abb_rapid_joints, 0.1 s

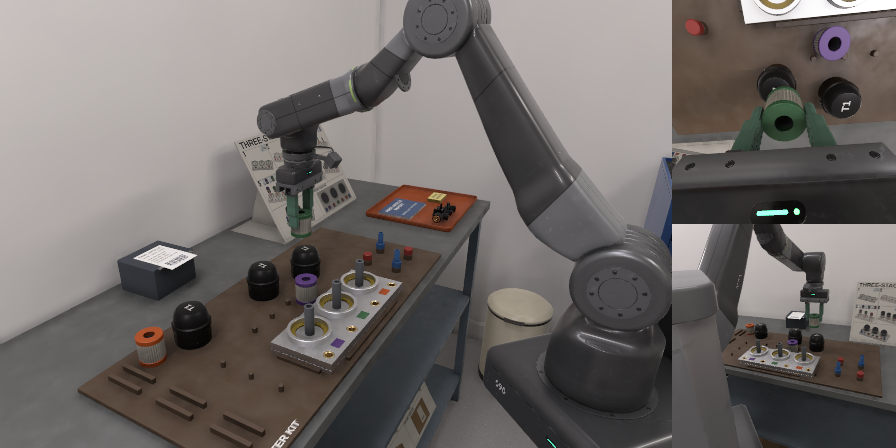R joints 50 47 63 0 69 -4, 397 -508 158, 0 -1 -100, 73 69 0, 44. Torso joints 493. Base. Camera 615 435 543, -28 -88 -38, -95 30 0
MoveAbsJ [50.2,47.1,63.0,-0.2,69.4,-3.6], vmax, fine, tool0;
g_MoveTo 44.4;
Set_torso [493.4];
Set_base [0.0,0.0,0.0];

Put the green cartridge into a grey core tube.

MoveAbsJ [47.1,41.1,73.4,-0.1,65.4,-0.5], vmax, fine, tool0;
g_MoveTo 34.5;
Set_base [0.1,0.0,0.0];
